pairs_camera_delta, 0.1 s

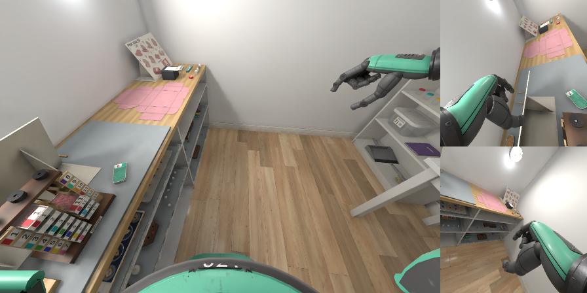R 345 -138 402, -22 43 88, -60 -77 23, 35, tips 15 12 124, 15 81 125, 7 44 74, -10 40 66, -21 39 60. L -568 -18 299, 0 55 83, 39 77 -51, 38, tips 15 -10 124, 15 -83 125, 6 -44 74, -10 -40 66, -22 -39 59. Base. Head 0 45. Camera 544, 0 -68 -74

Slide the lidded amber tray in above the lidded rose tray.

R: position x=+0 y=+0 z=+0 grip=+1 thumb thumb_x=+0 thumb_y=+0 thumb_z=+0 index index_x=+0 index_y=+0 index_z=+0 middle middle_x=+0 middle_y=+0 middle_z=-1 ring ring_x=+0 ring_y=+0 ring_z=+0 little little_x=+0 little_y=+0 little_z=+0 | L: position x=-41 y=+34 z=-10 rotation rx=-1.7 ry=-7.2 rz=-9.8 grip=-1 thumb thumb_x=+0 thumb_y=+0 thumb_z=+0 index index_x=+0 index_y=+0 index_z=+0 middle middle_x=+0 middle_y=+0 middle_z=+0 ring ring_x=+0 ring_y=+0 ring_z=-1 little little_x=+0 little_y=+0 little_z=+0 | base forward=+0 left=+0 turn_left=+0.0
